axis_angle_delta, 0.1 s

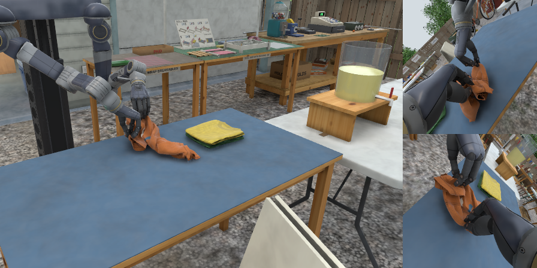R 546 66 72, 0 0 -100, 12 99 0, 0, tips 15 40 125, 22 51 126, 3 49 125, -12 47 122, -28 49 109. L 457 159 94, 22 -13 -97, -84 48 -26, 0, tips 10 -49 120, 20 -58 125, 2 -61 126, -13 -53 122, -27 -54 109. Base. Camera 1650 -597 639, -66 63 -41, 68 73 3

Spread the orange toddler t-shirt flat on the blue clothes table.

right position: -0.4 -1.7 1.8; rotation: -0.08 0.08 -0.99 5.0; thumb: 0.6 4.4 -2.6; index: -0.4 -2.7 -1.4; middle: 0.2 -1.1 -0.6; ring: 0.0 0.1 0.0; little: 0.0 0.0 0.0
left position: 0.0 0.0 0.0; rotation: 0.89 -0.12 0.44 0.1; thumb: 1.0 -2.9 -1.8; index: 0.0 2.3 -1.1; middle: 0.2 1.4 -0.6; ring: 0.0 0.1 0.0; little: 0.0 0.0 0.0
